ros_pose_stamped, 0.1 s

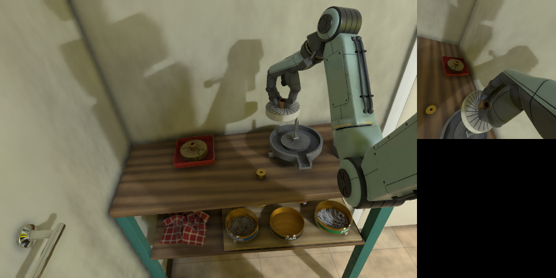R 477 -362 225, 1 0 -100, 98 -22 1, 20, tips 20 35 149, 31 73 150, 8 75 150, -13 52 67. Base. Camera 190 276 647, 55 -56 -62, -78 -61 -14
pose: {position: {x: 0.4771, y: -0.3625, z: 0.2254}, orientation: {x: 0.780, y: 0.626, z: 0.004, w: 0.002}}
gripper: {position: 0.0199}
thumb: {thumb_x: 0.0195, thumb_y: 0.0352, thumb_z: 0.1485}
index: {index_x: 0.0311, index_y: 0.0732, index_z: 0.1502}
middle: {middle_x: 0.0079, middle_y: 0.0752, middle_z: 0.1496}
ring: {ring_x: -0.0133, ring_y: 0.0518, ring_z: 0.0673}
base: {forward: 0.0000, left: 0.0000, turn_left: 0.000}

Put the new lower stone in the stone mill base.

pose: {position: {x: 0.4481, y: -0.3879, z: 0.2234}, orientation: {x: 0.776, y: 0.631, z: 0.000, w: 0.001}}
gripper: {position: 0.0054}
thumb: {thumb_x: 0.0214, thumb_y: 0.0576, thumb_z: 0.1417}
index: {index_x: 0.0288, index_y: 0.0609, index_z: 0.1463}
middle: {middle_x: 0.0075, middle_y: 0.0644, middle_z: 0.1448}
base: {forward: 0.0001, left: 0.0000, turn_left: 0.000}
